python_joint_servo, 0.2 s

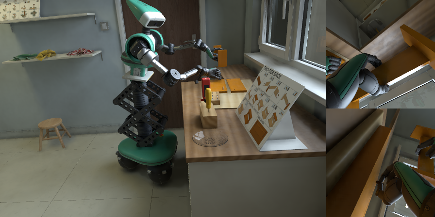R joints 54 7 -70 78 -14 -38 -12, 628 128 776, 89 -16 -42, 18 98 0, 0, tips 18 37 107, 19 53 108, 6 45 62, -10 43 56, -22 42 51. L joints 48 63 -37 114 30 -65 -128, 634 338 944, 99 15 1, -1 -1 100, 54, tips 15 -12 124, 24 -81 125, 7 -81 126, -10 -43 56, -22 -42 51. Torso joints 187. Base. Camera 501 -1820 1291, -18 92 -36, 98 16 -9
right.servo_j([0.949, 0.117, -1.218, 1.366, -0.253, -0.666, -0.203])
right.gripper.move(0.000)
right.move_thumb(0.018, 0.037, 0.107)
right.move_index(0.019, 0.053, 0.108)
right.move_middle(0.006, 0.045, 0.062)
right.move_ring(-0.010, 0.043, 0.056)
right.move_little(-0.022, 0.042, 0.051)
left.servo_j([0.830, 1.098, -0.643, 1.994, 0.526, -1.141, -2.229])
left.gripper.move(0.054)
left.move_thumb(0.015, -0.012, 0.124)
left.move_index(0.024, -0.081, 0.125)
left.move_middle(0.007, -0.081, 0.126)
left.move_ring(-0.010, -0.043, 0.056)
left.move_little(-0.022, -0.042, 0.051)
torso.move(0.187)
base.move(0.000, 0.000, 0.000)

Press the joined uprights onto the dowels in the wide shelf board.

right.servo_j([0.947, 0.117, -1.218, 1.364, -0.254, -0.664, -0.201])
right.move_thumb(0.018, 0.035, 0.107)
right.move_index(0.019, 0.054, 0.108)
right.move_little(-0.021, 0.041, 0.052)
left.servo_j([0.833, 1.097, -0.643, 1.994, 0.528, -1.144, -2.231])
left.gripper.move(0.039)
left.move_thumb(0.017, -0.041, 0.119)
left.move_index(0.023, -0.063, 0.122)
left.move_middle(0.006, -0.064, 0.121)
left.move_ring(-0.011, -0.042, 0.056)
